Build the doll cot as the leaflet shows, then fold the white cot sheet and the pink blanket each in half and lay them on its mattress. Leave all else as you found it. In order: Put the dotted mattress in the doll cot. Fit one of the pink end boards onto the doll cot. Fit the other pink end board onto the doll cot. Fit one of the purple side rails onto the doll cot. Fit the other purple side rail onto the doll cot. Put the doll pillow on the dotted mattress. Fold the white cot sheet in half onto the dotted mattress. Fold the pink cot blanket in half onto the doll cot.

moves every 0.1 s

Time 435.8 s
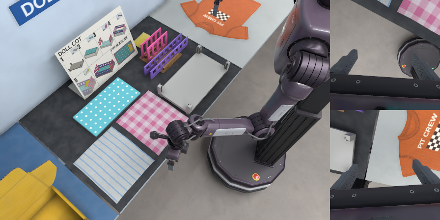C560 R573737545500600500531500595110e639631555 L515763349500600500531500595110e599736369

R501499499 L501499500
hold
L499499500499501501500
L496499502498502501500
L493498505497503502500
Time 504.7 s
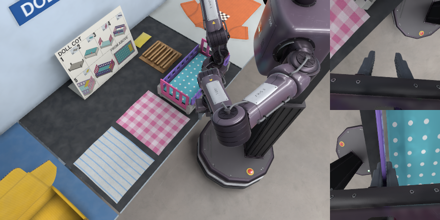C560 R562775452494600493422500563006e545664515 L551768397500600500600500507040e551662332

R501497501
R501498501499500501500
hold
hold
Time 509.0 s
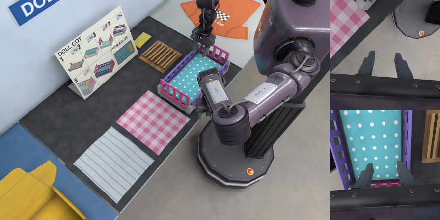C560 R547762490493599490421500561048e578659557 L551768397500600500600500507040e551662332

R479500547502500499506e526507514
R479499548502500499500
R479499549502499499506
R478499548502499499500
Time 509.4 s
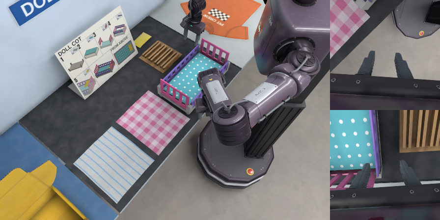C560 R537762512495600492420500560060e589661563 L551768397500600500600500507040e551662332

R478499547502500499507
R478499547502500499500
R479499547502500499506e494496497
R479500547502500499500
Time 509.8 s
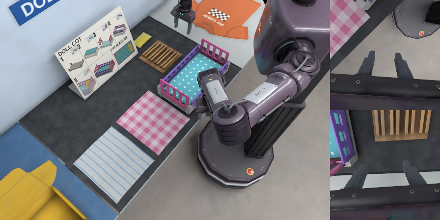C560 R527762533497600495420501560073e591660563 L551768397500600500600500507040e551662332

R478500548502499500507
R480503547502499499500
R481508544503500499500
R483522536503500499500
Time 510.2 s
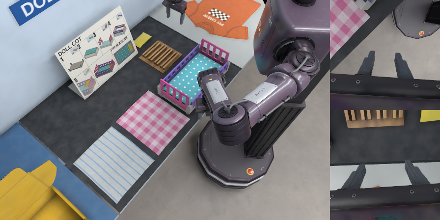C560 R518764554499600497420501559080e585661561 L551768397500600500600500507040e551662332

R488535527
R495534514502499500500e481521490
R500526504502499500503e487519493
R502514499
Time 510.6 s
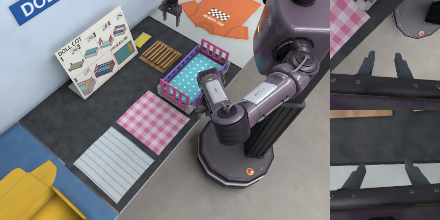C560 R514779562500600499419501559080e577668557 L551768397500600500600500507040e551662332

hold
hold
R501499499
hold
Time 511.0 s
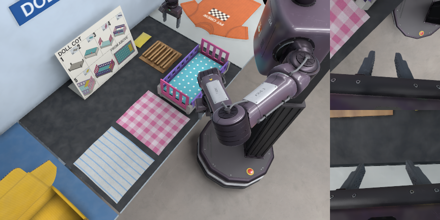C560 R514780562500600500419500559083e577669556 L551768397500600500600500507040e551662332

hold
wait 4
R501498498
hold
hold
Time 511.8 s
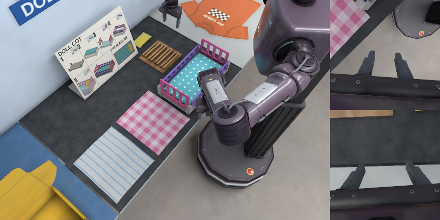C560 R514780562500600500419500559083e577669556 L551768397500600500600500507040e551662332

hold
B502501500
B509504500
B518508500
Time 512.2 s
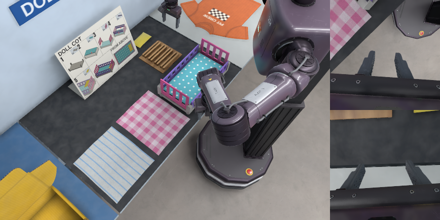C560 R512779561499600500419500559083e575669556 L549767396500600500600500507040e549662332

B527512500
B534515499
B540517499
B543518500
